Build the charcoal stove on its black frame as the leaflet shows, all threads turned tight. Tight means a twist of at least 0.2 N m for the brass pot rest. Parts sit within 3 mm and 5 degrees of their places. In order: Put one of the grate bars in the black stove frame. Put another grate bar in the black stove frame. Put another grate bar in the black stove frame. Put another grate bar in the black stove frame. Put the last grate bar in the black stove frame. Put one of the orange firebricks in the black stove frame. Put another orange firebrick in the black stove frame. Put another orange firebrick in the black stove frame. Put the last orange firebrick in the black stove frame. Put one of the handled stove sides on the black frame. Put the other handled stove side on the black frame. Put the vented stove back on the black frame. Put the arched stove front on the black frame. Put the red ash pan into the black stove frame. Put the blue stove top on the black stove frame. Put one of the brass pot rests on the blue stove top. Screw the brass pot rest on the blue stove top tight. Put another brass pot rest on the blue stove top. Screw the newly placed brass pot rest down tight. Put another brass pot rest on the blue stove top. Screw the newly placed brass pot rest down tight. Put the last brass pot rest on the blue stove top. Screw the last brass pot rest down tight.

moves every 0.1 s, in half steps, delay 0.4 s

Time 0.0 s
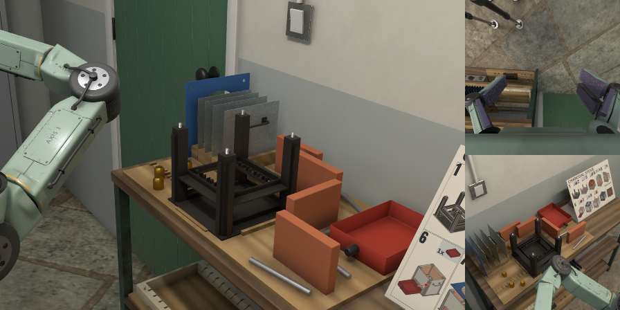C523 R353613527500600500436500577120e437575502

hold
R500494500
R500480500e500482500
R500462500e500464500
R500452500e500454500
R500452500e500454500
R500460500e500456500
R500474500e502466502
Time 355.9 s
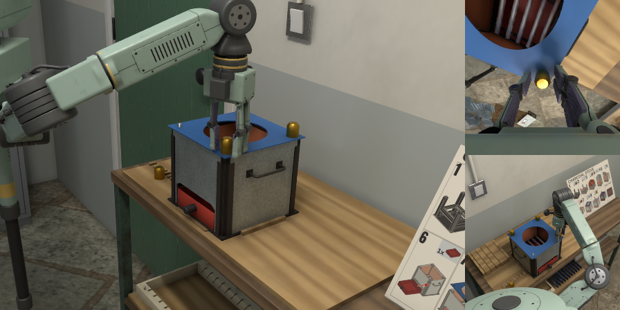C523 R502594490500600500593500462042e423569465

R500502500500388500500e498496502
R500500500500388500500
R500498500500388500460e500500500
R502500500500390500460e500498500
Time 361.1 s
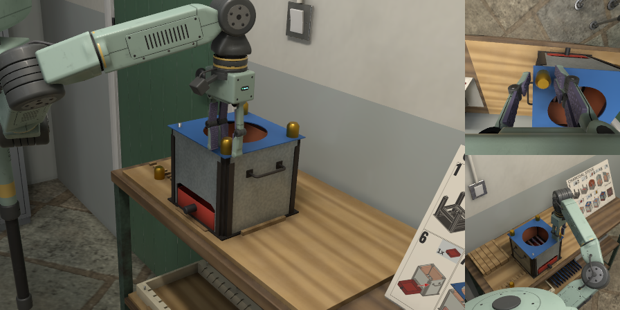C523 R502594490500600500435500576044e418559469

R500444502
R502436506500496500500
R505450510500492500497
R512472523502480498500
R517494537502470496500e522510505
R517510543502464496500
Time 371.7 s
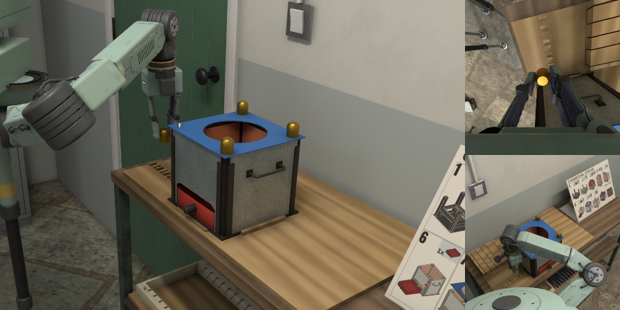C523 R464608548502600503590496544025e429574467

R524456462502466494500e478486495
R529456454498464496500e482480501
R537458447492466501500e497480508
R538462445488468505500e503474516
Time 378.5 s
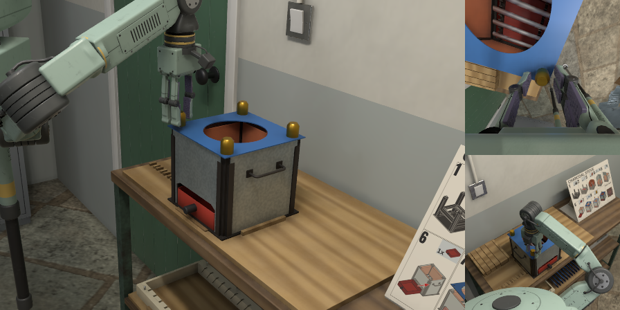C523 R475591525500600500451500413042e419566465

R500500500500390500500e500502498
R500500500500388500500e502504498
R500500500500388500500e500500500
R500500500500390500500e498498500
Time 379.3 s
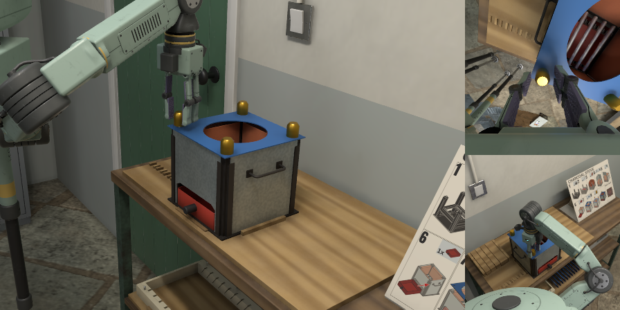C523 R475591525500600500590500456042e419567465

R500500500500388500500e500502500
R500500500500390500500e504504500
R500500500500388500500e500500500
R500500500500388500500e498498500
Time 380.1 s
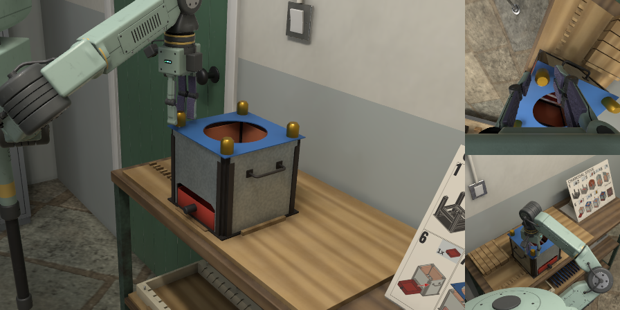C523 R475591525500600500538500592042e419567465

R502500500500432500461e502502500
R500500500
hold
R500500500500500500500
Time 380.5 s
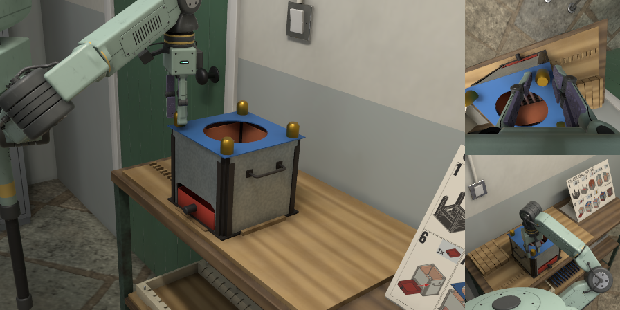C523 R475591525500600500459500591035e421569464

hold
hold
R500500500500546500500
R500500500500592500500e460450507
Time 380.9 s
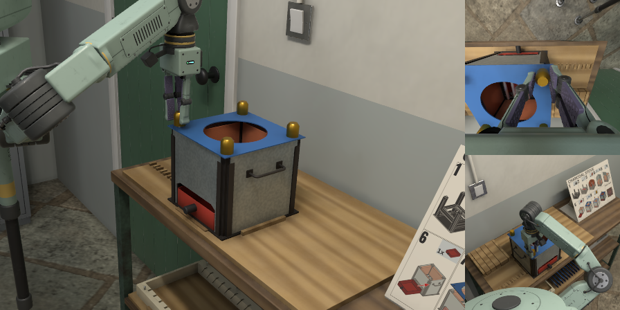C523 R475591525500600500442500581025e421569464

R500500500500612500500
R500500500500612500500e471464510
R500500500500612500500e494494502
R500500500500610500500e504504500
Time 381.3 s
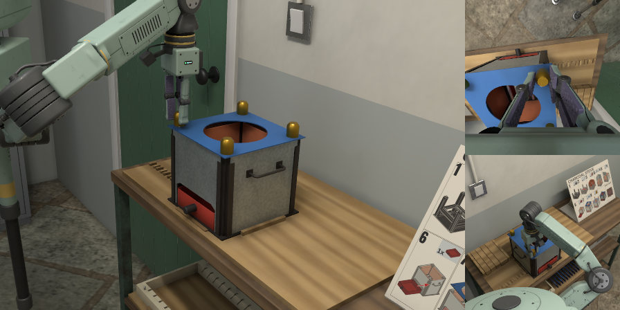C523 R475591525500600500460500592025e420568464

R500500500500610500500e500498500
R500500500500614500500e496496500
R500500500500614500500e500500500
R500500500500612500500e502502500
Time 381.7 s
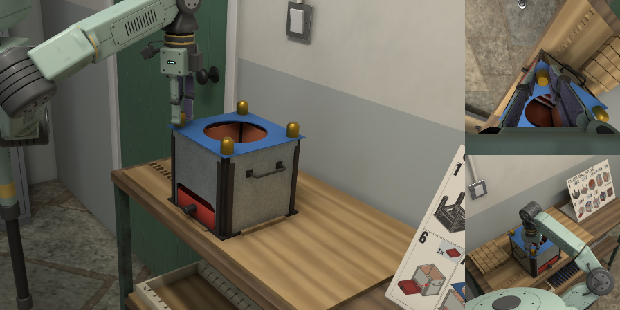C523 R475591525500600500539500592025e414560466

R500500500500610500500e498498500
R500500498500612500500e500500500
R500500498500612500500e502504498
R500500498500612500500e504506498
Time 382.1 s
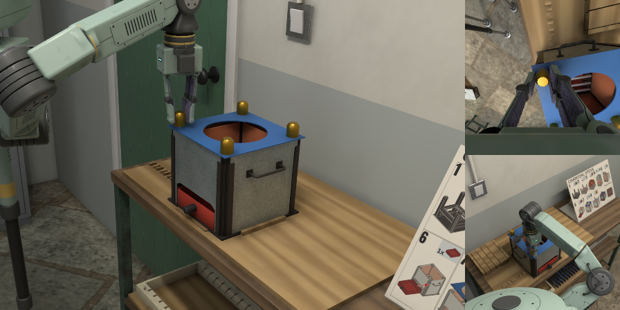C523 R475591525500600500594500534025e414560466

R500500498500612500500e502502500
R500500498500612500500e496496502
R500500498500614500500e494494502
R500500498500614500500e498500500
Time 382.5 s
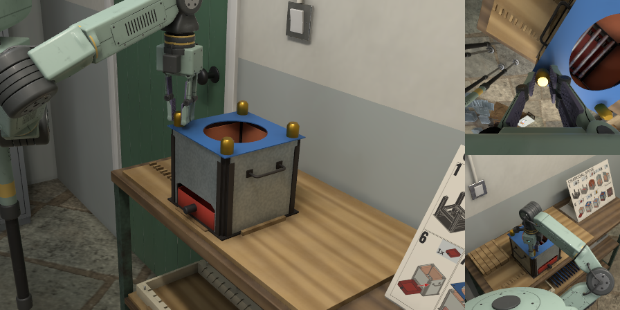C523 R475591525500600500589500455025e414560466

R500500498500612500500e500502498
R500500498500612500500e506506498
R500500498500614500500e502502498
R500500498500614500500e498498500
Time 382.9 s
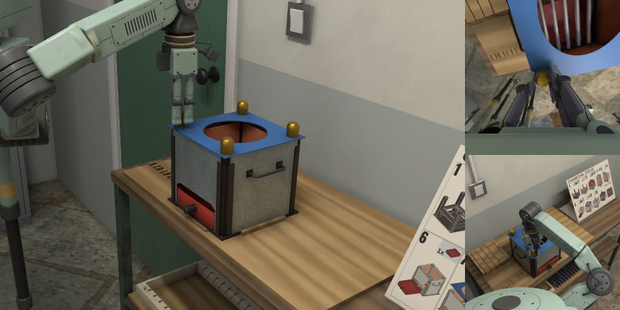C523 R475591525500600500528500404025e414560466

R498500498500614500500e500500500
R498500498500614500500e502502500
R498500498500612500500e498496502
R498500500500612500500e496494502
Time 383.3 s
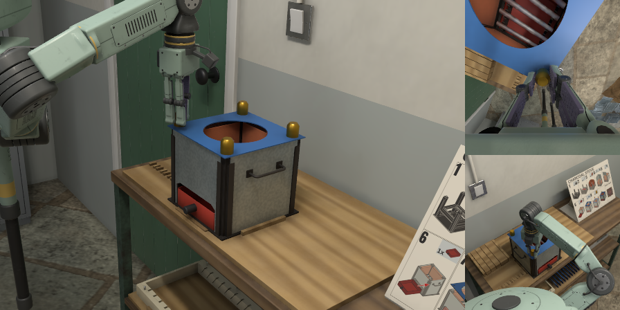C523 R476591525500600500450500413025e414561466

R498500500500614500500e498498502
R498500500500606500510e498498502
R498500500500568500508
hold
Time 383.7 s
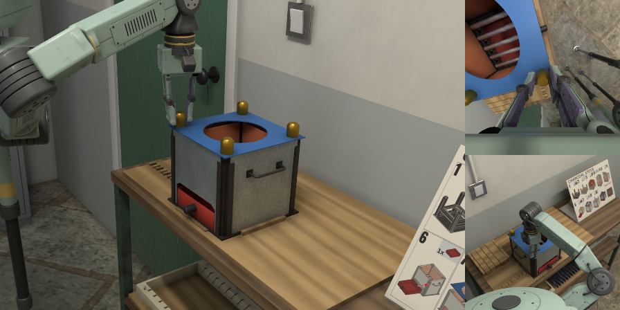C523 R476591525500600500403500477025e414560466

Re504504500
R502500500
hold
hold
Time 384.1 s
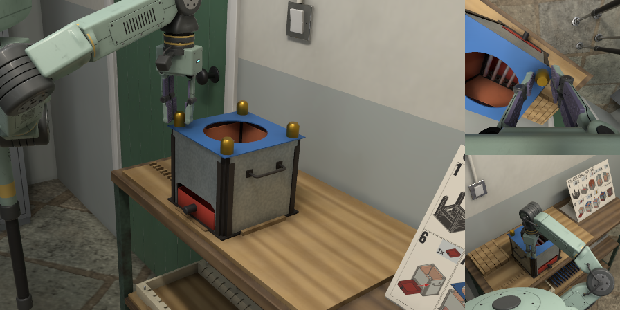C523 R475591525500600500407500537033e413559466

hold
R500500500500456500509
R500500500500410500500
R500500500500390500500e530536492
R500500500500388500500e512512497
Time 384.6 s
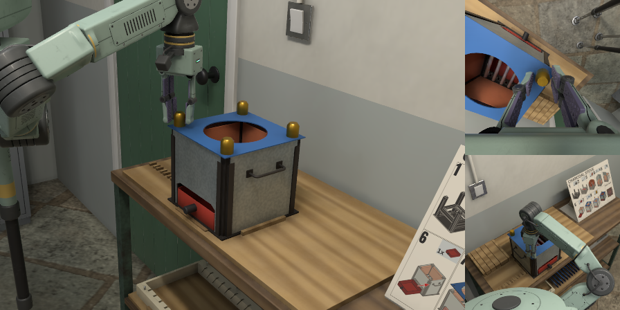C523 R475591525500600500407500537033e413560466

R498500502500386500500e504502500
R500500500500388500500e504502502
R502500500500386500500e500500502
R500500500500386500500e498496502
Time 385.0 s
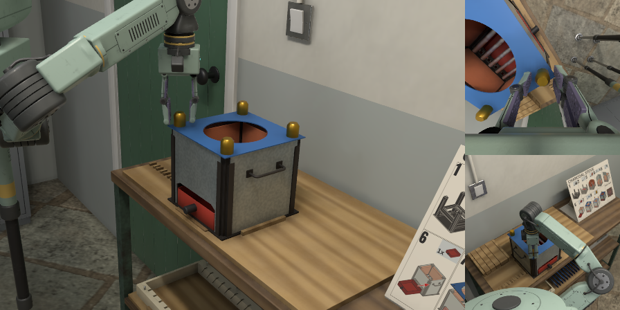C523 R475591525500600500401500487042e418566465

R498500500500388500500e502500500
R500500500500386500500e504504500
R500500500500386500500e500500500
R500500500500390500500e498498500
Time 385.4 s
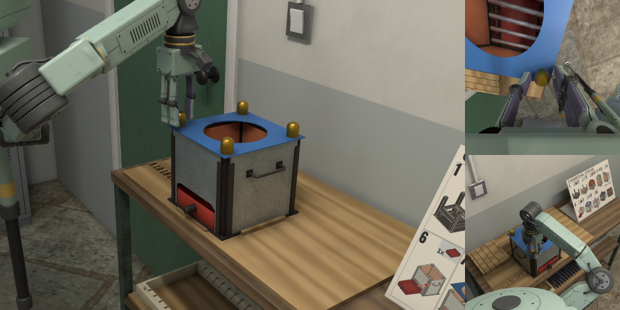C523 R476591525500600500443500418042e419566465

R500500500500388500500e500500500
R500500500500388500500e502502500
R500500500500388500500e500500500
R500500500500386500500e498498500
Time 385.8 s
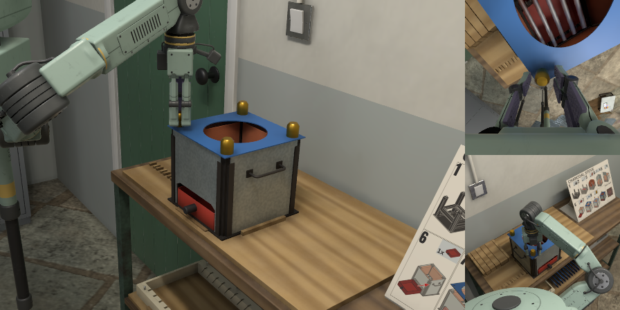C523 R475591525500600500520500402042e419567465

R500500500500388500500e502502500
R500500500500386500500e502504498
R500500500500390500500e498500498
R500500500500390500500e498498500
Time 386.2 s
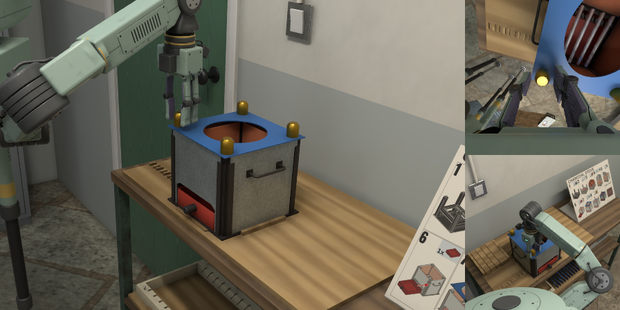C523 R475591525500600500585500447042e419567465

R500500500500388500500e500502500
R500500500500386500500e502504500
R500500500500388500500e498498500
R500500500500390500500e498496500
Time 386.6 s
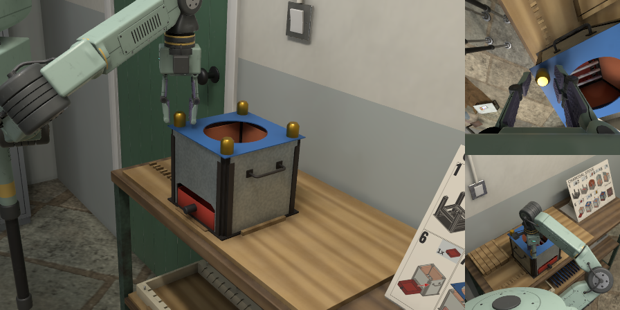C523 R475591525500600500597500526042e419567465

R500500500500388500500e500500500
R500500500500388500460e504504500
R500500500500386500460e518522497
R500500500500396500460e512516497
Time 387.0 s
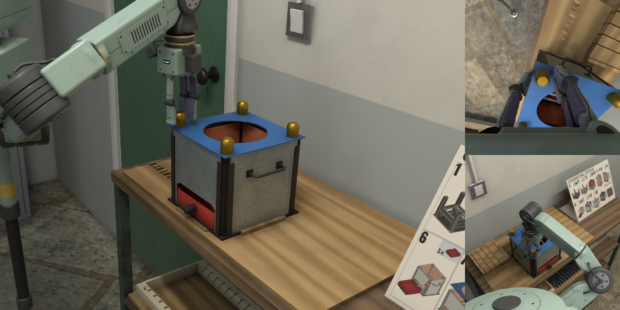C523 R475591525500600500547500588042e419567465

R502502500500432500500e502502500
R500500500
R500500500500496500500
hold
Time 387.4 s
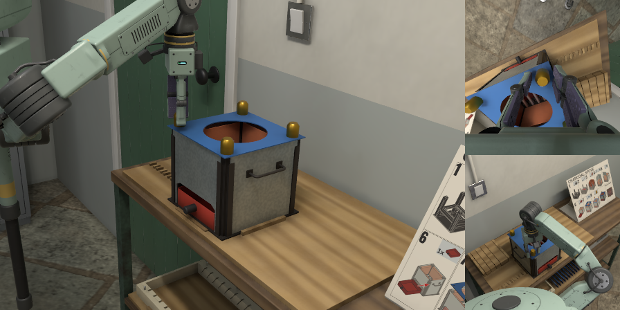C523 R475591525500600500469500595035e421569464

R500500500500508500500
R500500500500546500500
R500500500500586500500e464454508
R500500500500606500500
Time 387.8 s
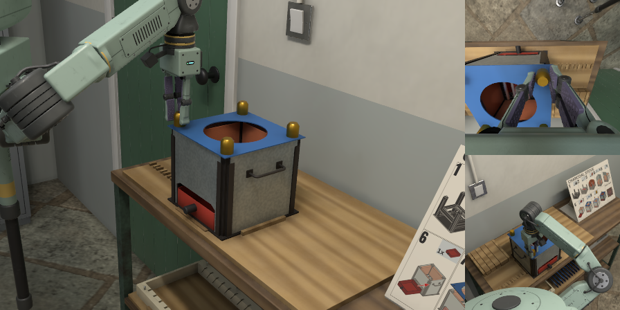C523 R475591525500600500442500581025e421569464

R500500500500612500500e474468508
R500500500500614500500e494494502
R500500500500612500500e502502500
R500500500500612500500e498498500
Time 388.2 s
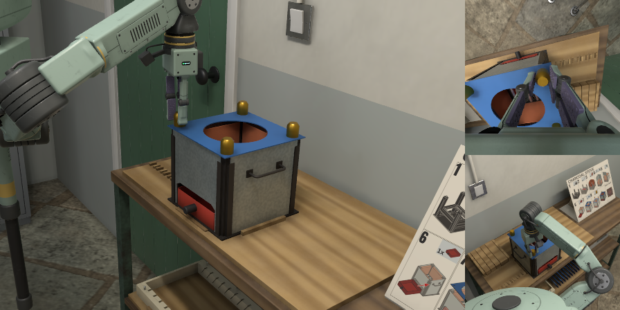C523 R475591525500600500470500595025e417564465

R500500500500612500500e496496500
R500500500500612500500e500500500
R500500500500612500500e500502498
R500500500500612500500e504506498
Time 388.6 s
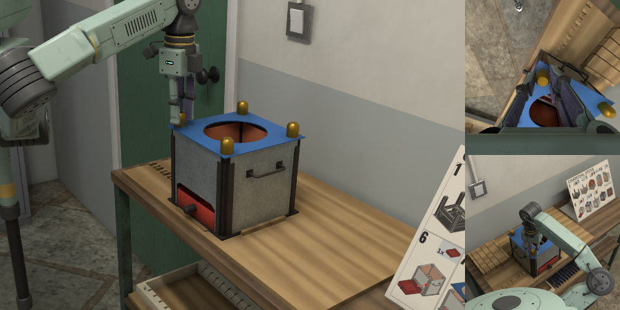C523 R475591525500600500549500587025e414560466

R500500500500612500500e502504498
R500500498500612500500e498500500
R500500498500612500500e498500500
R500500498500612500500e500500500
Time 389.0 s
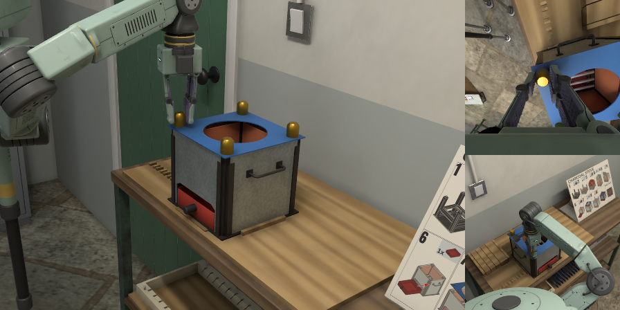C523 R475591525500600500597500525025e414560466

R500500498500614500500e498496500
R500500498500614500500e496494500
R500500498500612500500e498498500
R500500498500614500500e500500500
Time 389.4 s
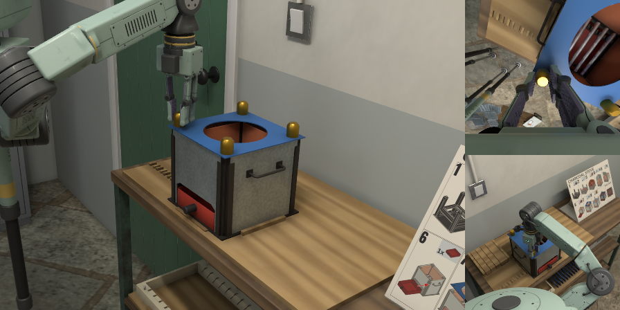C523 R475591525500600500585500447025e414560466

R500500498500612500500e506508500
R500500498500614500500e504504500
R500500498500612500500e500498502
R498500498500612500500e500500500
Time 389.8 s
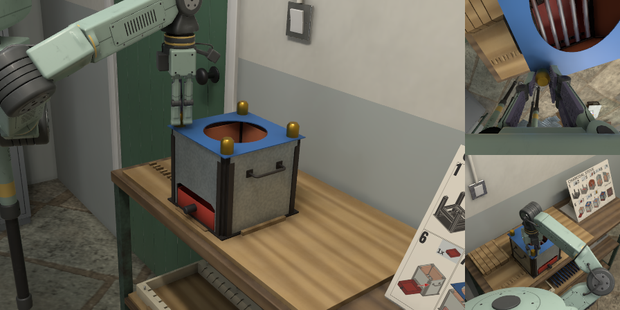C523 R475591525500600500519500402025e414560466

R498500498500612500500e500500500
R498500498500610500500e498496502
R498500500500614502500e496494502
R498500500500612502500e500498502
